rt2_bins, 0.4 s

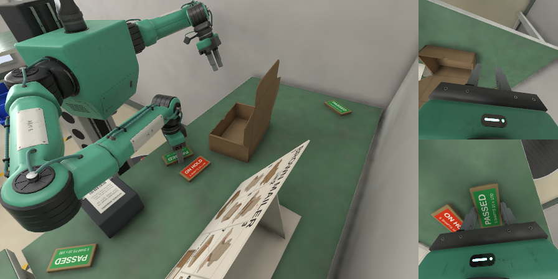R 431 -148 794, 0 0 -100, -71 71 0, 55. L 490 236 977, 37 -9 -93, 24 97 0, 35. Base. Camera 741 -627 1339, -26 71 -66, 95 29 -7

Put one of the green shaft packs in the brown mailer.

0 134 134 163 129 128 111 140 128 128 128 128 128 128 174 128 128 128
